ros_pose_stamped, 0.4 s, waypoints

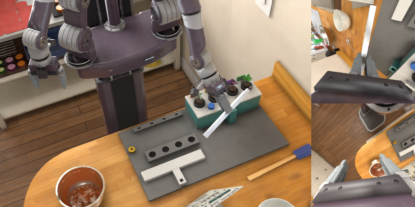R 182 -333 371, 0 0 -100, 42 91 0, 94. L 473 256 243, 62 22 -75, -77 -1 -64, 15. Base. Camera 1324 -329 1519, -60 21 -77, 38 92 -5
right_pose: {position: {x: 0.1821, y: -0.3334, z: 0.3711}, orientation: {x: 0.214, y: 0.977, z: -0.002, w: 0.001}}
right_gripper: {position: 0.0940}
left_pose: {position: {x: 0.4727, y: 0.2560, z: 0.2433}, orientation: {x: -0.691, y: 0.632, z: -0.164, w: 0.312}}
left_gripper: {position: 0.0150}
base: {forward: 0.0000, left: 0.0000, turn_left: 0.000}

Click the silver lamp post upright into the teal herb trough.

right_pose: {position: {x: 0.1826, y: -0.3338, z: 0.3709}, orientation: {x: 0.214, y: 0.977, z: -0.001, w: 0.001}}
left_pose: {position: {x: 0.4648, y: 0.2469, z: 0.2445}, orientation: {x: -0.684, y: 0.640, z: -0.019, w: 0.350}}
left_gripper: {position: 0.0000}
base: {forward: -0.0002, left: 0.0000, turn_left: 0.000}
